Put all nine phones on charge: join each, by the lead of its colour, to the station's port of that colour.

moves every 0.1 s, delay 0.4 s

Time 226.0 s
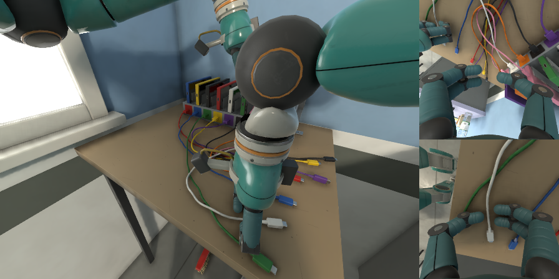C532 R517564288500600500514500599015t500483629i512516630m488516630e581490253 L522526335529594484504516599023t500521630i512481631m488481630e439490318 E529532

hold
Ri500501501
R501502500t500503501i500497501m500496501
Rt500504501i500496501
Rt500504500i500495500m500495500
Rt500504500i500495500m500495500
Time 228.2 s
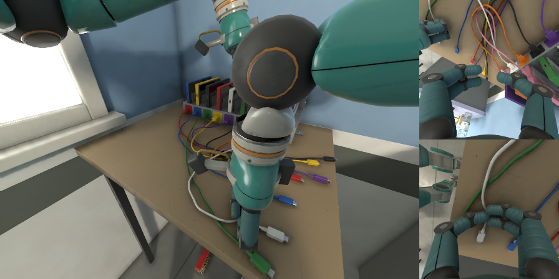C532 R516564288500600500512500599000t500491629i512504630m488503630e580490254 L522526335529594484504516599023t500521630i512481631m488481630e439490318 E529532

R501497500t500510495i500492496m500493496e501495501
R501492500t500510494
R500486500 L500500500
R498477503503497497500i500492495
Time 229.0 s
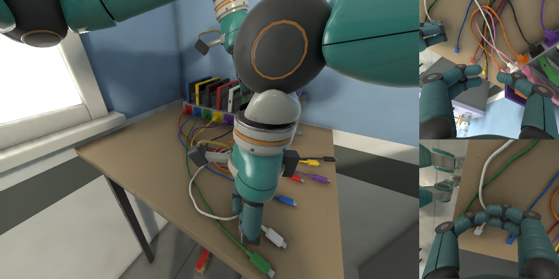C532 R516559288501600501512499599000t500492630i512504631m488503630e581488254 L522526335529594484504515599023t500521630i512481631m488481630e439490318 E529532

R493492519515486483500
R493493519515486484500
R493493519515485483500e471484509
R493493519514485483500e471485507
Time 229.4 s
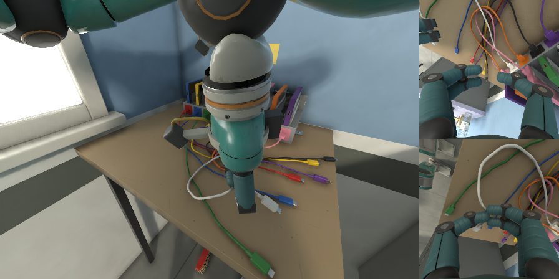C532 R514549295518597518494483598000t500492630i512504631m488503630e574478259 L522526335529594484504516599023t500521630i512481631m488481630e439490318 E529532

R494493519514486483500e473489505
R494493519515486484500e474492503
R494494519515486484500e475494503
R494493520515486484500
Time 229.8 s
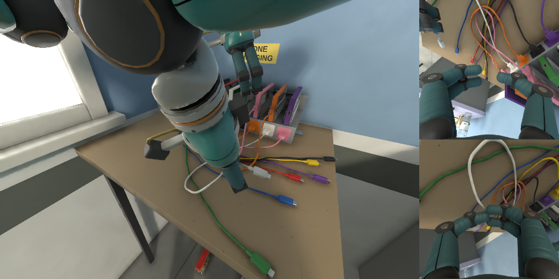C532 R511545304534583545466466588000t500492630i512504631m488503630e561471264 L522526335529594484504516599023t500521630i512481631m488481630e439490318 E529532

R494494520514486484500
R495493520514486483500
R495495520514486483500
R496495523514486484500
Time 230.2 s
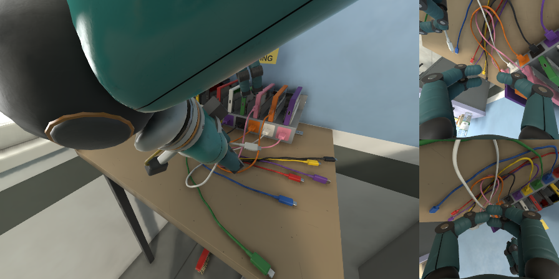C532 R509541315540557572437460567000t500492630i512503631m488503630e547467266 L522526335529594484504516599023t500521630i512481631m488481630e439490318 E529532

R498497526513487486500e484502498
R501499525509491490500
R503501522505495495500
R504503516
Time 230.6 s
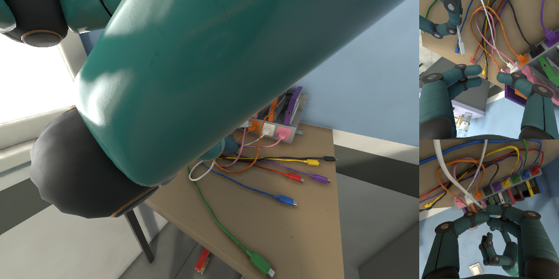C532 R506537325534530589416468543000t500492630i512503631m488503630e538467266 L522526335529594484504515599023t500521630i512481631m488481630e439490318 E529532

R503502511
R502501505
hold
hold
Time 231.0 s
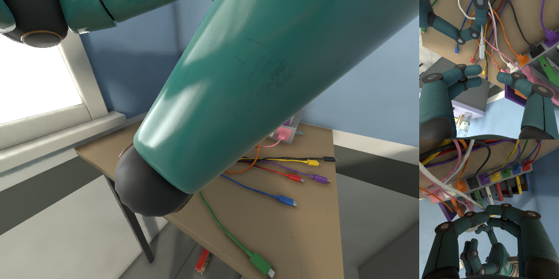C532 R507538335528518594409473532000t500492630i512503631m488503630e536470265 L522526335529594484504516599023t500521630i512481631m488481630e439490318 E529532

hold
hold
L498502500498500499500
L495504501495500498500
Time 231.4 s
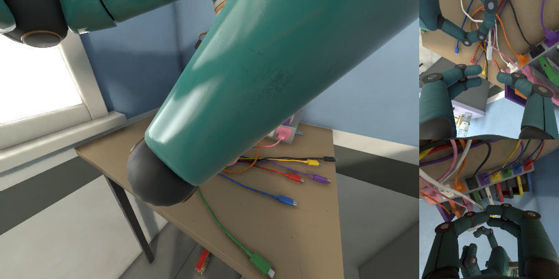C532 R508538336528518594409473532000t500492630i512503631m488503630e536470265 L522526335529594484504515599023t500521630i512481631m488481630e439490318 E529532

L490508502490499497500
L487511501486499496500
L485515501484498495500
L487516500485498495500
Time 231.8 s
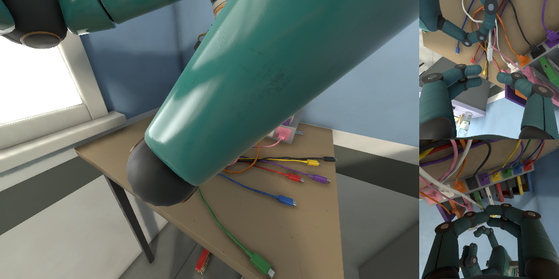C532 R508538336528518594409473532000t500492630i512503631m488503630e536470265 L522526335530594482504518598023t500521630i512481631m488481630e438491318 E529532

L494515498490499496500
L500513496
L502508496499500500500
L502504497
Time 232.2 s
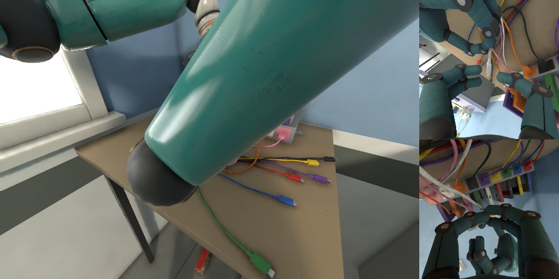C532 R508538336528518594409473532000t500492630i512503631m488503630e536470265 L515532335537585462503540592023t500521630i512481631m488481630e434497316 E529532

L501502499
hold
hold
L500499500500499498500t500498500
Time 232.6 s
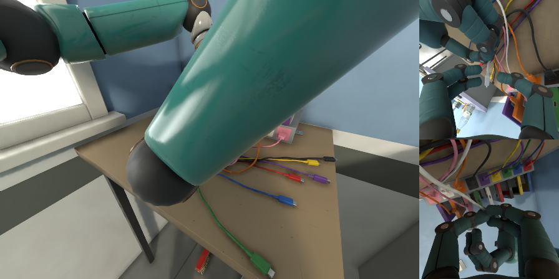C532 R508538336528518594409473532000t500492630i512503631m488503630e536470265 L516536334539582458504544590023t500521630i512481631m488481630e434499315 E529532

L499498500500499497500t500495498i500502499m500502499
Lt500495500i500503500m500503500
Lt500496500i500505500m500505500
Lt500497501
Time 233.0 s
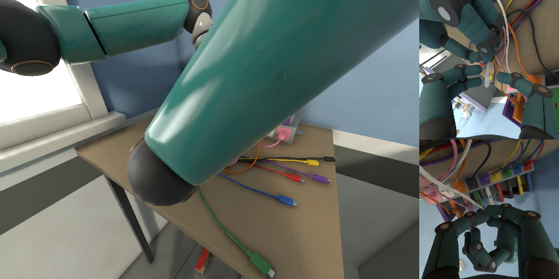C532 R508538336528518594409473532000t500492630i512503631m488503630e536470265 L516536334540582459504544590023t500520630i512481631m488481630e433500314 E529532

Lt500497500i500505500m500505500
Li500505500m500505500
Lt500497500i500505500m500505500
Lt500497500i500505500m500505500
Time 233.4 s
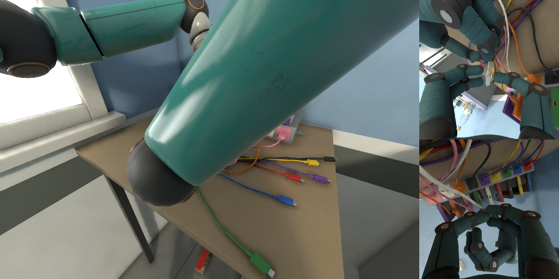C532 R508538336528518594409473532000t500492630i512503631m488503630e536470265 L516536334541581459504544590013t500515629i512485630m488485630e432500314 E529532

Lt500496500i500505500m500505500
Lt500501500i500505500m500499500
Lt500496497i500504498m500504498
Lt500489493i500509495m500509495
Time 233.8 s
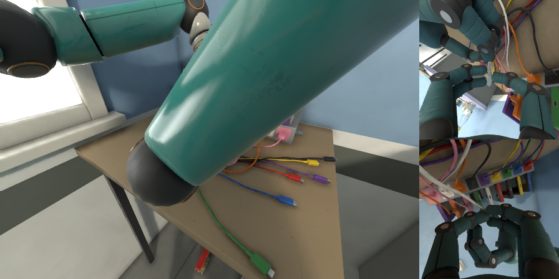C532 R508538336528518594409473532000t500492630i512503631m488503630e536470265 L516536334541581459504544590006t500513630i512490630m488490630e433500314 E529532

Lt500484489i500512492m500514492
Lt500484489i500512492
hold
Lt500484489
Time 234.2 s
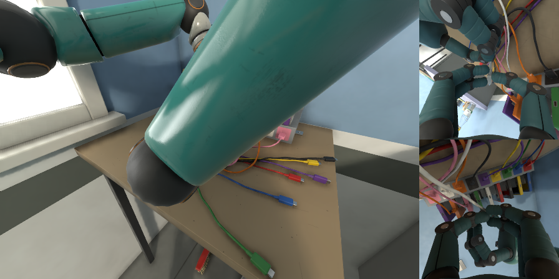C532 R508538336528518594409473532000t500492630i512503631m488503630e536470265 L516536334541581459504544590003t500512629i512493631m488491630e433500314 E529532

hold
hold
hold
hold
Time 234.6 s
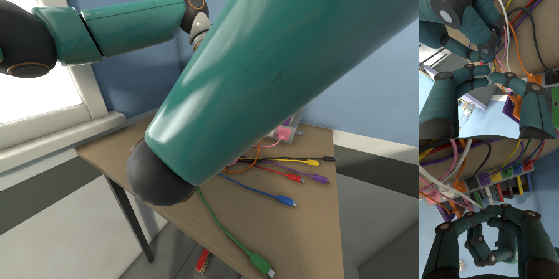C532 R508538336528518594409473532000t500492630i512503631m488503630e536470265 L516536334541581459504544590002t500511630i512493630m488492630e433500314 E529532

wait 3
Li500512492m500514492
Lt500488491i500508494m500510494
Lt500498496i500498498m500499498
Lt500508499i500489500m500491500
Lt500510501i500488501m500489501
Rm500493496 Lt500510501i500489501m500489501
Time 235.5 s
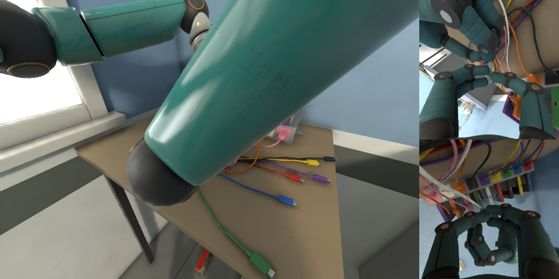C532 R508538336528518594409473532000t500492630i512503631m488503630e536470265 L516536334541581459504544590002t500511630i512493630m488492630e433500314 E529532

Lt500505501i500495501m500495501
Lt500501500m500498500
hold
L500501500
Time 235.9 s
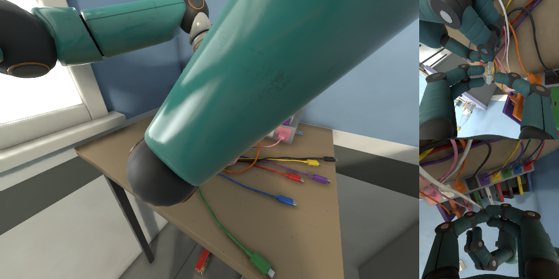C532 R508538336528518594409473532000t500492630i512503630m488503630e536470265 L516536334541581459504544590018t500518629i512483630m488484630e433500314 E529532

L500502499501500501500
L501503499501500502500
L501502500501500502500
L500501500
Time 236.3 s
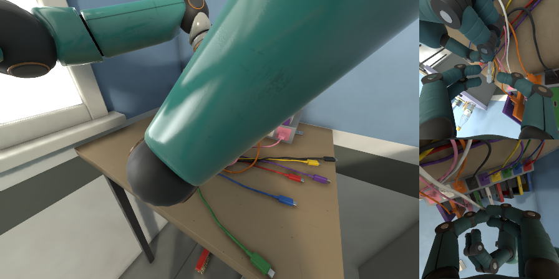C532 R508538336528518594409473532000t500492630i512503630m488502630e536470265 L516536334541581459504544590024t500521630i512480631m488480631e433500314 E529532

hold
hold
hold
hold
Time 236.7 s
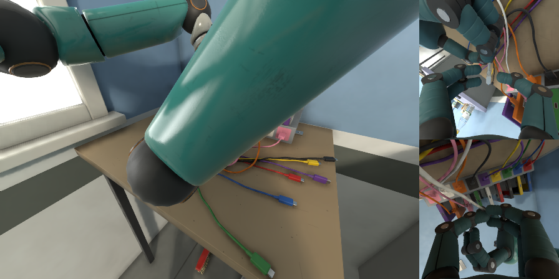C532 R508538336528518594409473532000t500492630i512503630m488502630e536470265 L516537334539583460503542591023t500521630i512480631m488480631e433500314 E529532

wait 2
L501502499500501503500t500498499i500501499m500501499
L501504498500502506500t500495498i500504498m500503499
L501503499t500498499i500502499m500501499
Lt500495498i500504499m500504499
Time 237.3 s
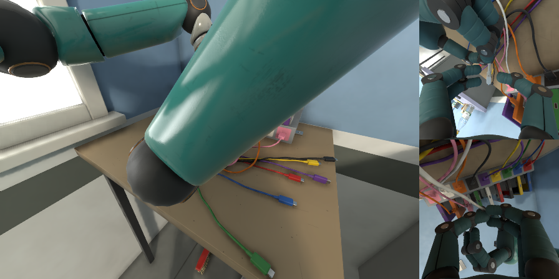C532 R508538336528518594409473532000t500492630i512503630m488502630e536470265 L516537333539583460503542591023t500521630i512480631m488480631e433500314 E529532

Lt500493497i500506498m500506498
Lt500499501i500502501m500502501
Lt500499502i500503501m500503501
Lt500499503i500503502m500503502
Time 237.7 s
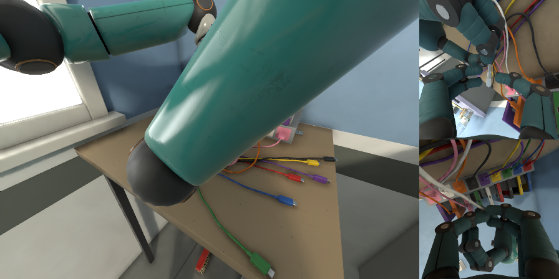C532 R508538336528518594409473532000t500492630i512503630m488502630e536470265 L516538333534585459502543590018t500517628i512482630m488482630e435499315 E529532

Li500504501m500504501
Lt500496500i500505500m500505500
Lt500496500i500505500m500505500
Lt500501500i500505500m500503500
Lt500498498i500503498m500503498
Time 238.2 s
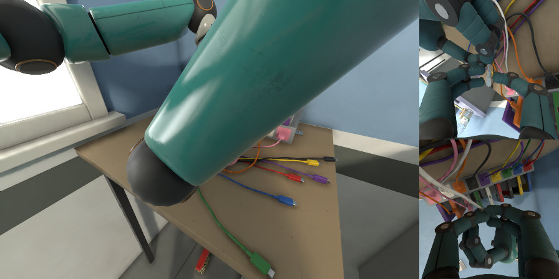C532 R508538336528518594409473532000t500492630i512503630m488502630e536470265 L516538333534585459502543590009t500513629i512488631m488487631e436499315 E529532

Lt500491494i500507495m500508495
R500500500500500499500 Lt500485490i500511493m500512493
Lt500484490i500512493m500512493
hold
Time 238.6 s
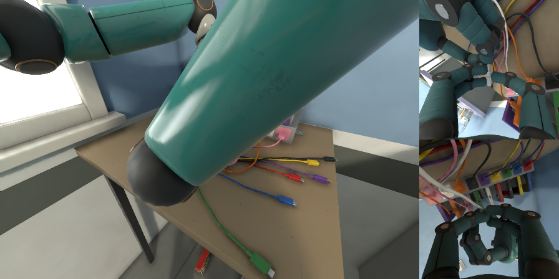C532 R508538336528518594409473532000t500492630i512503630m488502630e536470265 L516538333534585459502543590004t500512630i512491631m488490631e436499315 E529532

Lm500513493
hold
hold
R500499499t500508494i500494496m500495496
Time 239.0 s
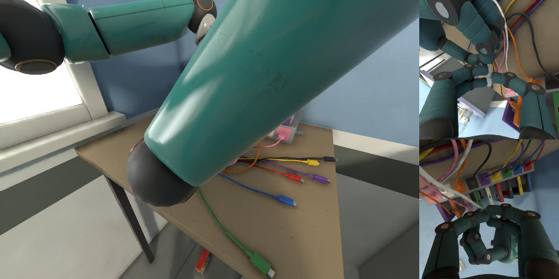C532 R508538336528518594409473532000t500492630i512503630m488502630e536470265 L516538333534585459502543590002t500510629i512493630m488491630e436499315 E529532

R499499498t500502497i500501498m500501499
Rt500495499i500508500m500509500
Rt500493500i500511501m500511501
Rt500492501i500511502m500511502
Rt500497501i500505501m500505501
R499500497t500498500i500503500m500503500
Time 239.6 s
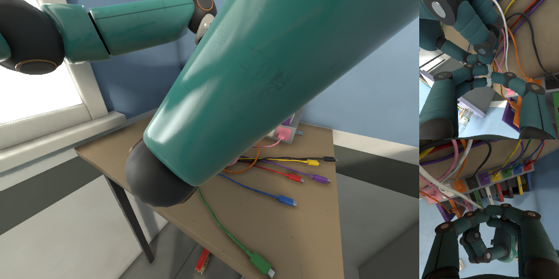C532 R507538335528518594409473532000t500492629i512503630m488503630e536470265 L516538333534585459502543590001t500510629i512493630m488491631e435499315 E529532

R498499492t500499500
R497497486500501501500
R497495481499502503500e499492500
R500494476496506507500
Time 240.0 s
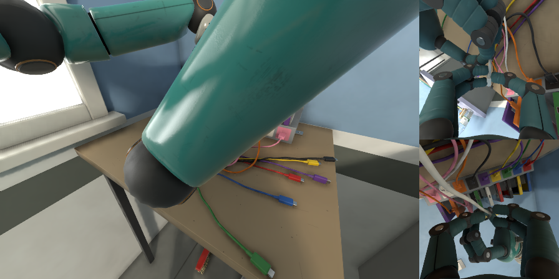C532 R507538335528518594409473532012t500485629i512514631m488514631e536470265 L516538333534585459502543590001t500510629i512493630m488491631e435499315 E529532

R504492475494511511500
R508492477492515514500
R511492480491516516500
R513493483490517518500
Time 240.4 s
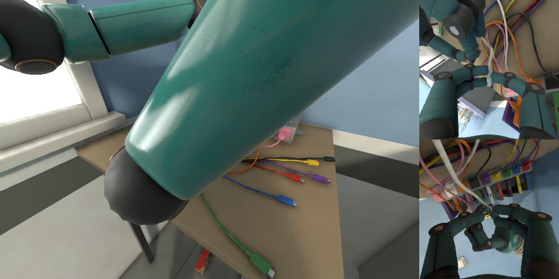C532 R506536329529519594410472533013t500484629i512515631m488515630e536468265 L516538333534585459502543590001t500510629i512493630m488491631e435499315 E529532

R514493484490518518500e524496500
R514493484491517517500e524496499
R513493485491517517500e526498498
R514493485490517517500 L499499502502497501500
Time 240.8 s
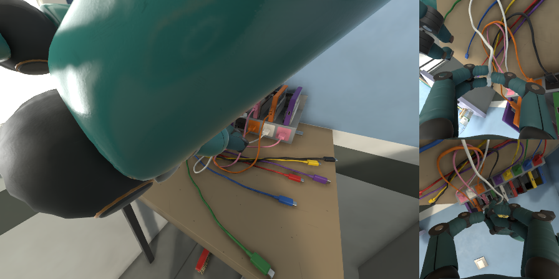C532 R510533319541537583426460554014t500484629i512515631m488515630e543465266 L516538333534585459502543590001t500510629i512493630m488491631e436499315 E529532

R515493485490517517500 L498500504503493502500
R515492485491518518500 L497499508505487503500
R514493484491517518500 L495499512507482504500
R515494484490517517500 L494499514509479505500
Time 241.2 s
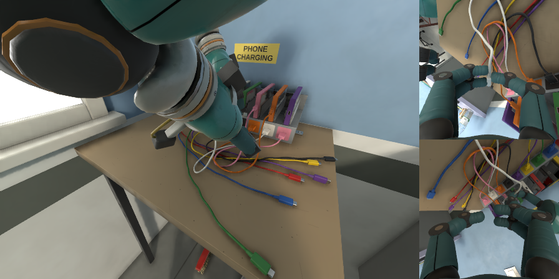C532 R516530310547563562460453579014t500484629i512515631m488515630e558463265 L516538333534585460502542591001t500510629i512493630m488491631e435499315 E529532

R515494485490517517500 L494499514510477505500
R515493485490517517500 L494499515510476505500
R515494485490517517500e531505485 L494499515509476505500e492492501
R516494484490517518500 L495499515509476506500
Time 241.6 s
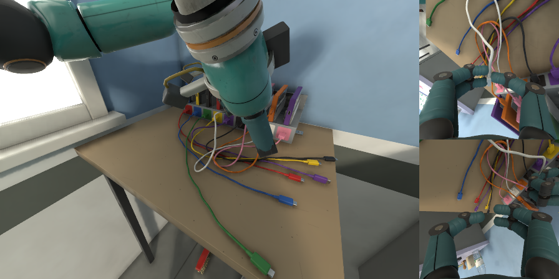C532 R522528303541581542490458590014t500484629i512515631m488515630e568465262 L515538337536589473484535592001t500510629i512493630m488491631e431498315 E529532

R516494485491517517500 L496499515510476506500
R514496486492515515500 L497502517510476506500
R511496488493513513500 L499504520509477505500
R508497492494509509500 L503507521507483503500
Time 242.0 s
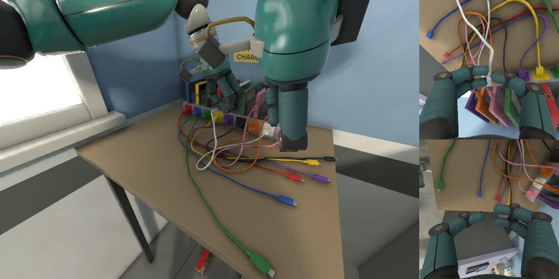C532 R528525296526595520524474594014t500484629i512515631m488515630e582468257 L512538344534594499449519584001t500510629i512493630m488491631e425496314 E529532

R506498495496505506500 L506509521504489503500
L507509517502494502500
R501499500500501501500 L507508513
R499500500 L505507509
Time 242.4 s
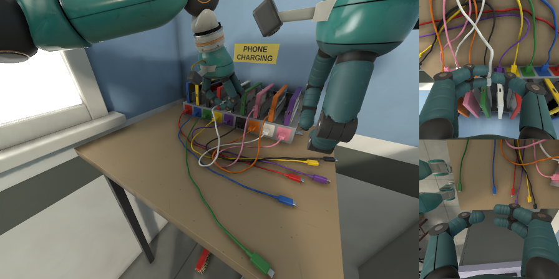C532 R534523289505600504549494587014t500484629i512515631m488515630e594472249 L510539352521595524422502562001t500510629i512493630m488491631e428495315 E529532

L503504506
L502502503
hold
hold
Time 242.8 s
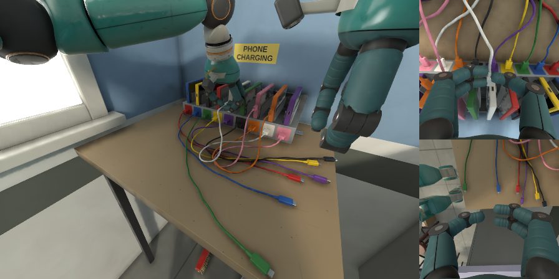C532 R535523288500600500553500585014t500484629i512515631m488515630e597473247 L513543360515594529415497553001t500510629i512493630m488491631e435496316 E529532

hold
L499500501501500499500t500481486i500515491m500517490
L499500503t500480485i500516490m500518489
L499500507501501498500
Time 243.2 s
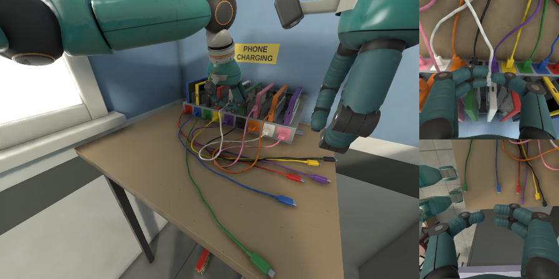C532 R535523288500600500553500585014t500484629i512515631m488515630e597473247 L514544362516594530415497553001t500510629i512493630m488491631e436496316 E529532

L499499509t500480484i500516489
L500500508500501499500
L502500506
L503500505501500499500
L503499504
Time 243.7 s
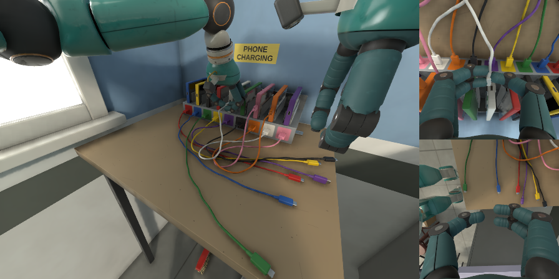C532 R535523288500600500553500585014t500484629i512515631m488515630e597473247 L514544364518594531416498554001t500510629i512493630m488491631e435496316 E529532

L503499504
L503500504500500500500
hold
hold
